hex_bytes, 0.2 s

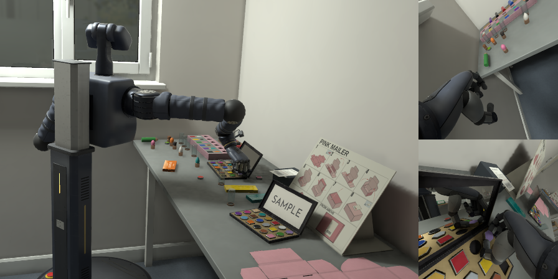R 182 651 1956, 3 100 -3, 70 -4 -71, 11, tips 17 27 107, 18 64 108, 7 43 70, -10 41 62, -22 40 56. L -480 579 2341, 1 100 5, -82 3 -57, 22, tips 16 -21 106, 17 -72 108, 6 -43 74, -9 -40 66, -21 -39 59. Base. Camera 659, 2 24 97, 100 -6 0

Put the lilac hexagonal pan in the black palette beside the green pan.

800800800800800800E4D8008008007FF80C808800800800800800800800800800800800800800800800C63800800800800800800800800800800800800800800800800800800
